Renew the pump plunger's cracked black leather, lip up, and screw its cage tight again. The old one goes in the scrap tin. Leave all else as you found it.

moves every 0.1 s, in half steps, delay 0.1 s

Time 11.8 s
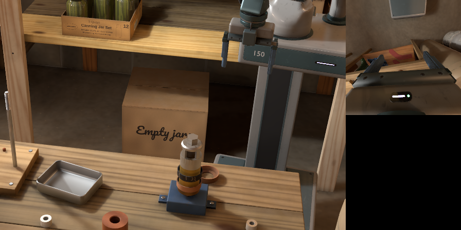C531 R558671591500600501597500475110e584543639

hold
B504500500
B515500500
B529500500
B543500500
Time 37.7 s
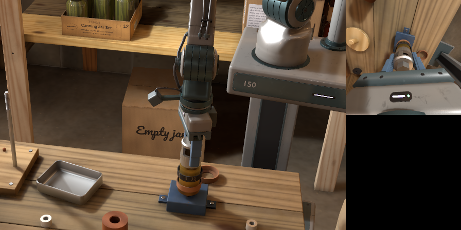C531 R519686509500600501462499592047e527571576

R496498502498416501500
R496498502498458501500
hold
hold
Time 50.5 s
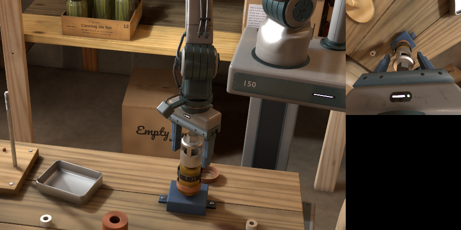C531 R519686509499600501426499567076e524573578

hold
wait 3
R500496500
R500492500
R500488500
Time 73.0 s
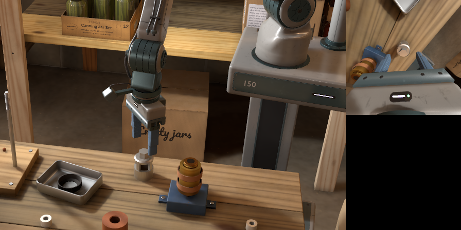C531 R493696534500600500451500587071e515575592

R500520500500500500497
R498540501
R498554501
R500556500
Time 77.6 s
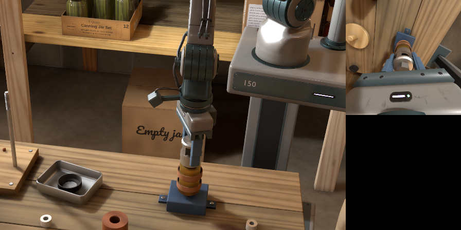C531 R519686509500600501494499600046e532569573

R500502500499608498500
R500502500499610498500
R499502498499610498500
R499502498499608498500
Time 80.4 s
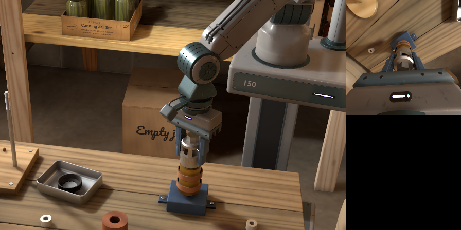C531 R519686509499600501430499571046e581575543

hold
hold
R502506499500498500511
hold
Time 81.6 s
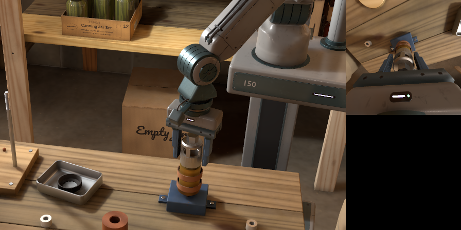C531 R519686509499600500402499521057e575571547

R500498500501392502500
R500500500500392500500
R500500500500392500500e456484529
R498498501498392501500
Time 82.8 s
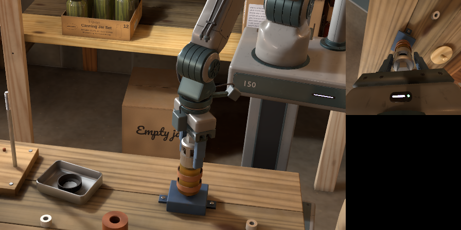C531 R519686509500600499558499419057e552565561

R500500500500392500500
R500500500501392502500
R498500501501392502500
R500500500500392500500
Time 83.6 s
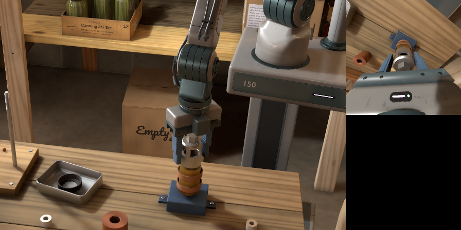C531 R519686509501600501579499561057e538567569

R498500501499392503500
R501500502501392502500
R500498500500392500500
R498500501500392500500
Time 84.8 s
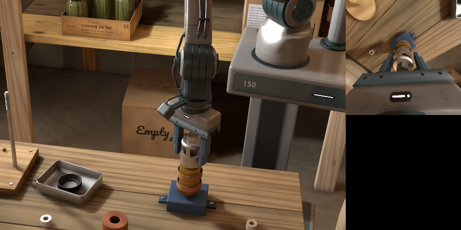C531 R519686509500600500423500564057e524573578

hold
R500500500500500500479
hold
hold
hold
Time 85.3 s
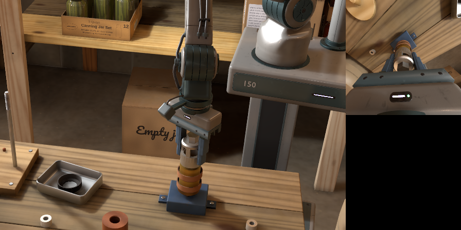C531 R519686509500600500423500563046e524573578

R498500501500524500500
R498500501500568500500
R498500501500598500500
R500500500500608500500e528484483
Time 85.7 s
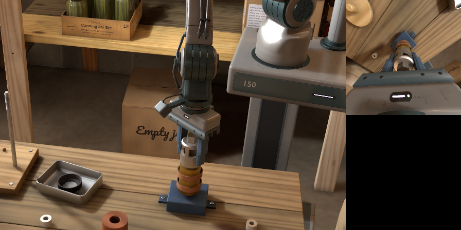C531 R519686509500600500446499584046e528571576

R500500500500608500500
R500500500499608498500
R500500500499608498500
R500500500499608498500
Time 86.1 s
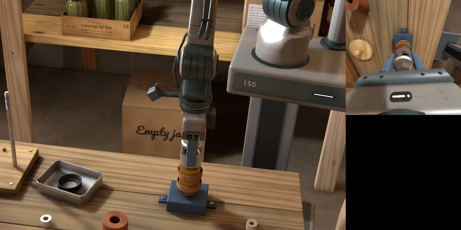C531 R519686509500600501523499597047e534568572

R500500500499610498500
R499500498499610498500
R499500498499608498500
R499500498499608498500
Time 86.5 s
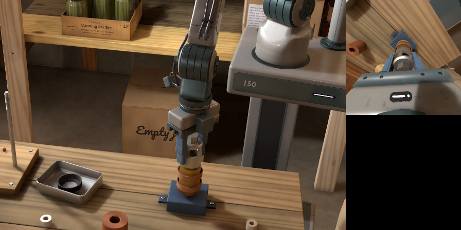C531 R519686509500600500586499550046e541566568

R499500498499608498500
R499500498499608498500
R499500498499608498500
R498500496499608498500
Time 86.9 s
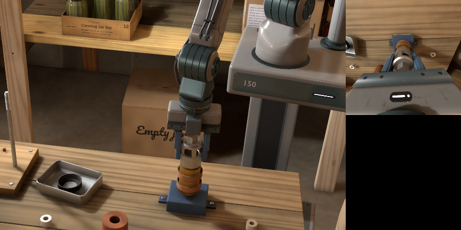C531 R519686509500600500596500473046e549564564

R498500496499608498500
R498500496498608496500
R498500496498608496500
R498500496498608496500
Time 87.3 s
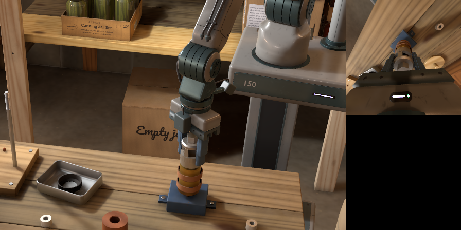C531 R519686509499600500548500412047e556565559

R498500496497608497500
R498500496497610499500
R499500498497610499500
R499500498497608499500
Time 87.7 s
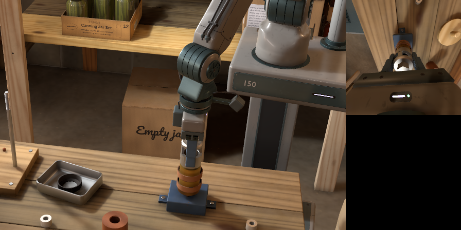C531 R519686509500600501469501405047e563566554

R499500498497608499500
R499500498498608501500
R499500498498608501500
R499502498498608501500
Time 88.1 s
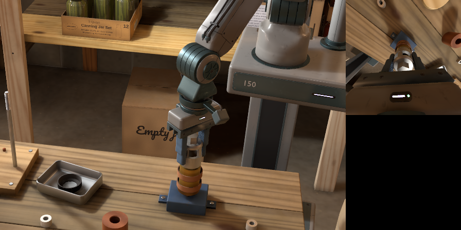C531 R519686509500600500410500456047e570569550

R500502500500608500500
R500502500500608500500
R500502500500608500500
R500502500500608500500
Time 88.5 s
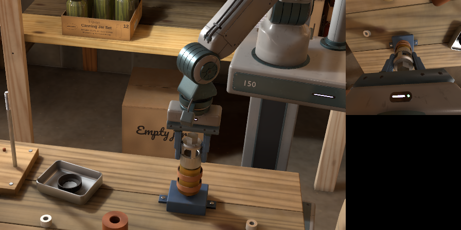C531 R519686509499600500406499534047e578572545

R502502499500584500500
R502502499500542500500
hold
hold
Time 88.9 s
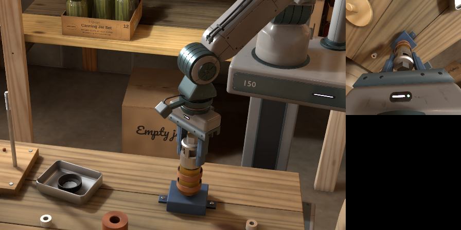C531 R519686509499600500433499574046e581575543

R502502499500500500510
hold
R500500500500492500500
R499500503500454500500
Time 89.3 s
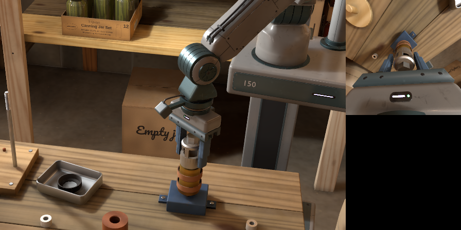C531 R519686509499600500432499574056e581575543

R498500501500414500500
R500500500500396500500
R500498500500392500500
R500498500501392502500
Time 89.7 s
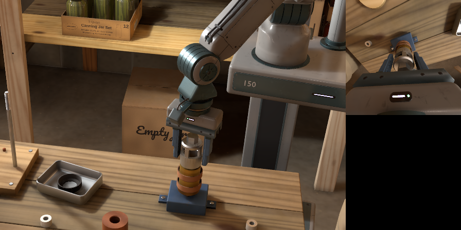C531 R519686509500600500402500521056e575571547

R500498500499392503500
R500500500500392500500
R498500501500392500500
R498500501500392500500
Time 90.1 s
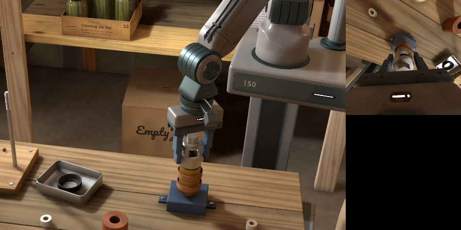C531 R519686509499600500417499445056e568567552

R500500500500392500500
R500498500501392502500e459490525
R500500500499392503500
R501500502500392500500
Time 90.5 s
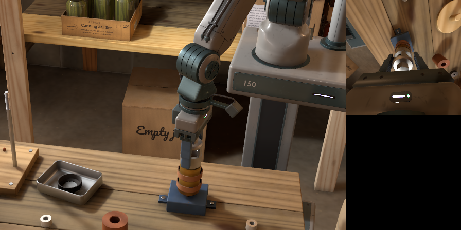C531 R519686509499600500482500402056e559565557

R501500502500392500500
R500500500500392500500
R500500500500392500500
R500498500500392500500
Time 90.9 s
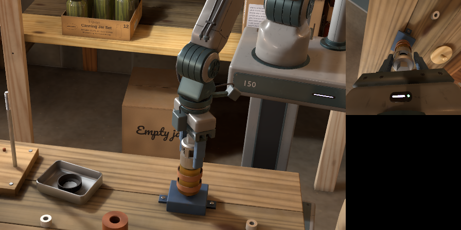C531 R519686509500600499558499419056e552565561

R500500500501392502500
R500500500501392502500
R500500500500392500500
R498500501500392500500
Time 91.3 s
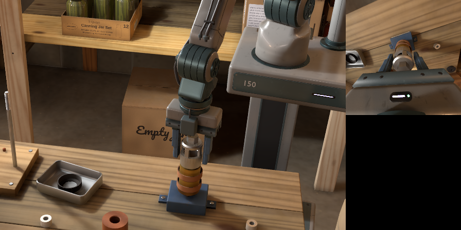C531 R519686509500600500599500486056e545565565

R499500503500392500500
R500500500500392500500
R500500500498392501500
R500500500499392503500
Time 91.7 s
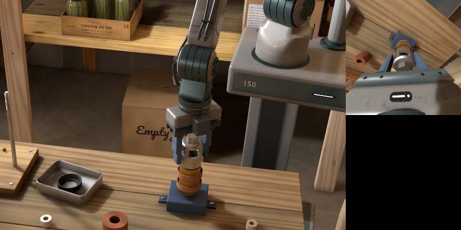C531 R519686509501600501579499561056e538567569

R501500502501392502500
R500500500500392500500
R498500501500392500500
R498500501500392500500
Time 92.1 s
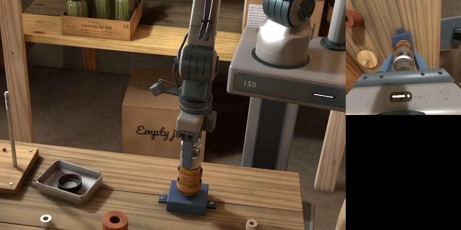C531 R519686509500600501511499599056e531569573

R500500500500392500500
R500500500500392500500
R500500500498400501500
R500500500498436501500
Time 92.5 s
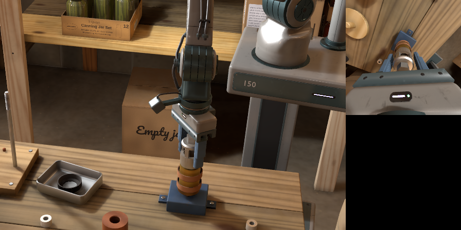C531 R519686509500600501436499577056e524573577

R500500500500476500500
hold
hold
R500500500500500500480
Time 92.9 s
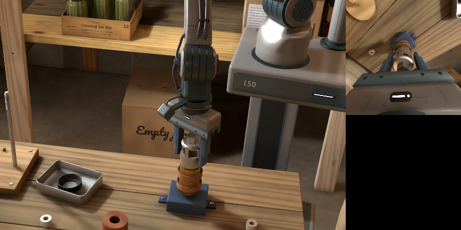C531 R519686509500600501423500563056e523573578

hold
hold
hold
R499500503500508500500
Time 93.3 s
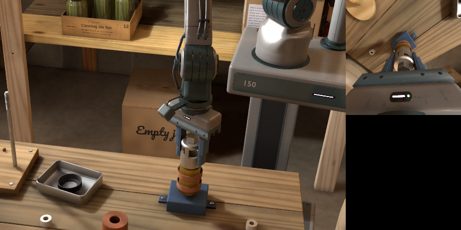C531 R519686509500600500423500563046e523573578

R499500503500546500500
R499500503500586500500
R501500502500606500500
R501500502500610500500
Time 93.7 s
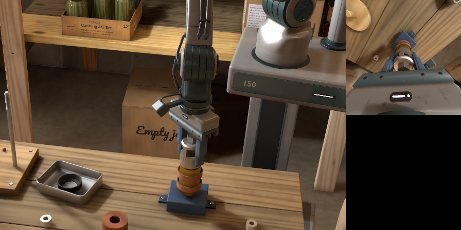C531 R519686509500600501455499589046e528571575

R500500500500610500500
R500500500499608498500
R502500499499608498500
R502500499499608498500
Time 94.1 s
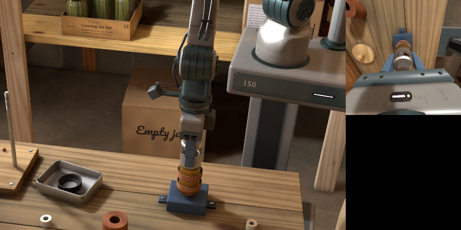C531 R519686509500600501533499594046e536567571

R501500497499608498500
R501500497499608498500
R501500497499608498500
R499500498499608498500e524496485
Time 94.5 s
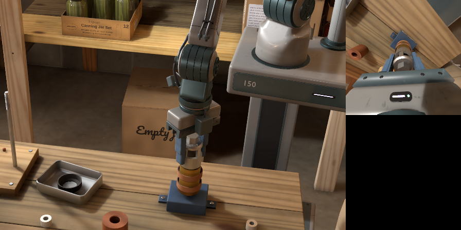C531 R519686509500600500591500542046e543565567

R499500498499608498500
R498500496499608498500
R498500496499610498500
R498500496498610496500
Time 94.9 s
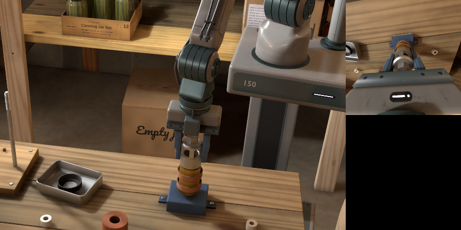C531 R519686509500600500593500464046e550565563

R498500496497608497500
R498500496497608497500
R498500496497608499500
R498500496497608499500
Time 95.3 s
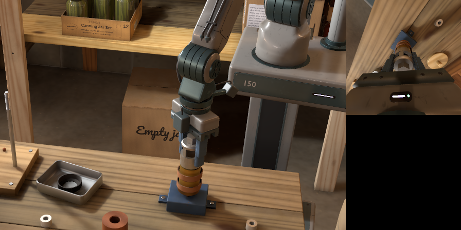C531 R519686509500600501538501408046e557565558

R498500496497608499500
R498500496497608499500
R499500498497608499500
R499500498497608499500
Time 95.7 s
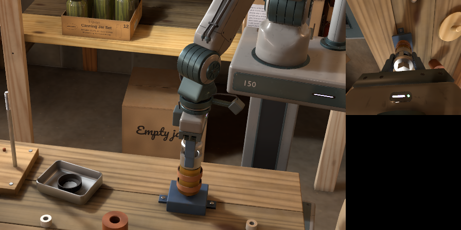C531 R519686509500600501461501408046e564566554

R497502499498610501500
R497502499498610501500
R497502499498608501500
R500502500500608500500
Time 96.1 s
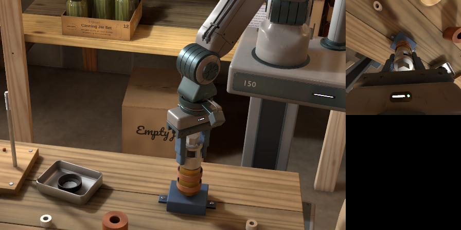C531 R519686509500600500406500465046e571569549

R500502500500608500500
R500502500500608500500
R500502500502608499500
R501502502502600499500
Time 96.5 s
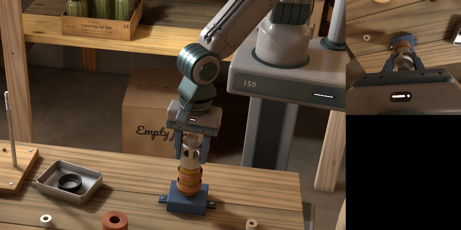C531 R519686509499600500410500543046e578573545

R502502499502564499500
R502502499502524499500
hold
hold
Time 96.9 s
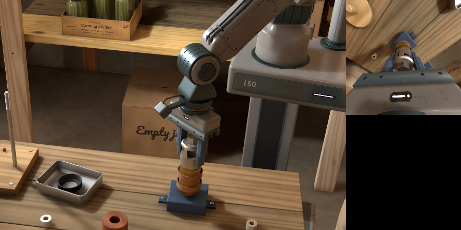C531 R519686509499600500433499574046e581575543

R502502499502498499511
hold
hold
R501500502500500500500
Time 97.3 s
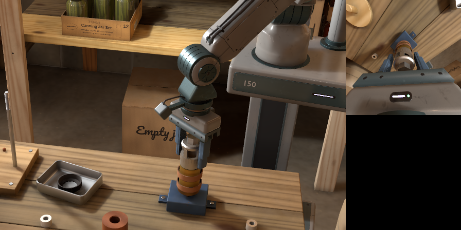C531 R519687509499600501432499574057e581575543

R499500503500492500500
R500500500500456500500
R500500500500416500500
R500498500500394500500
